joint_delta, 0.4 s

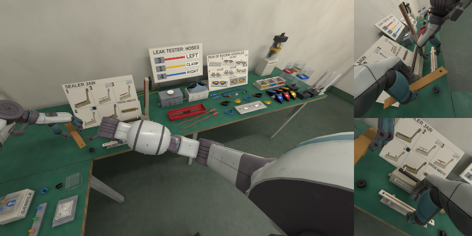R joints 56 14 -51 98 3 -91 61, 721 36 61, 0 1 -100, 98 -21 0, 42, tips 22 27 153, 34 90 154, 9 89 154. L joints 83 44 -65 75 98 -64 -53, 807 240 142, -1 0 -100, -30 95 1, 22, tips 22 -36 153, 33 -78 155, 10 -79 154. Torso joints 492. Base. Camera 177 -40 706, 58 -34 -74, -50 -86 0

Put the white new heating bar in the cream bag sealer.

R488496496477486525508490t500506500i500495500m500494500 L500500500500500500500485t504475492i498514496m499510495 B500500500
